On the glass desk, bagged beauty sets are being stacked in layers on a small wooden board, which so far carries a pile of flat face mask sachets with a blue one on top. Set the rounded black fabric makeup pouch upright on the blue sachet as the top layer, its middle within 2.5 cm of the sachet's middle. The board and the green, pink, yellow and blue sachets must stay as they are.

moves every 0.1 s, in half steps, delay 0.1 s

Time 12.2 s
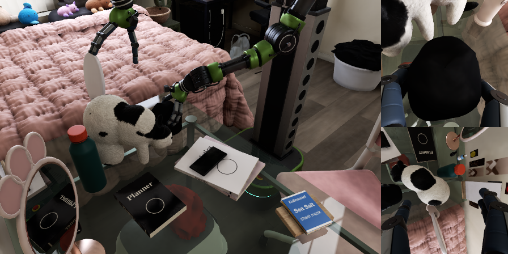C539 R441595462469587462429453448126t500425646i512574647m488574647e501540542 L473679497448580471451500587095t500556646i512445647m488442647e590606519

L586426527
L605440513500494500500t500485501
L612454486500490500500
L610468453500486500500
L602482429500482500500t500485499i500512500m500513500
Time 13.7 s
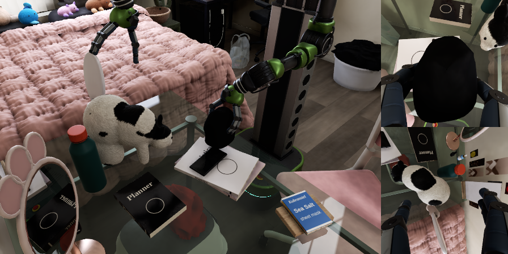C539 R442595462469587462429453448126t500425646i512574647m488574647e501540542 L529664458460580455425499566080t500549645i512453647m488450647e629615529

L581498402498478498500
L579498406498478498500
L569498417500480500500
L557498436500484500500
L539498458t500485499i500513499m500515499
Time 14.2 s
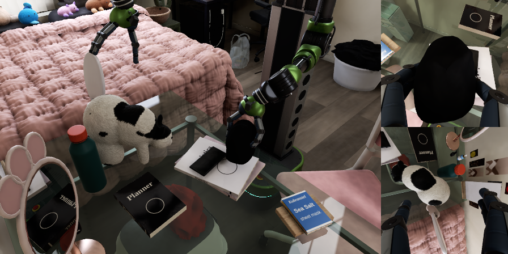C539 R442595462469587462429453448126t500425646i512574647m488574647e501540542 L545665438467580450415499553077t500547645i512454647m488451647e628615528

hold
hold
L502496500498498498500
hold
hold
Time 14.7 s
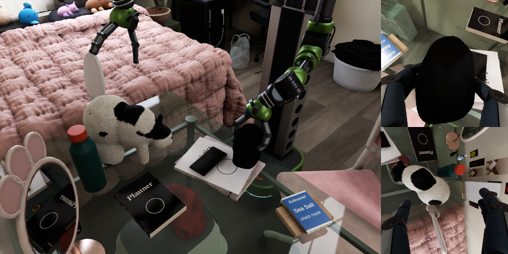C539 R442595462469587462429453448126t500425646i512574647m488574647e501540542 L549665433470580448414500551073t500545645i512457647m488454647e627615527

hold
hold
hold
L500496504
hold
Lt500484499i500512499m500514499
L502498504
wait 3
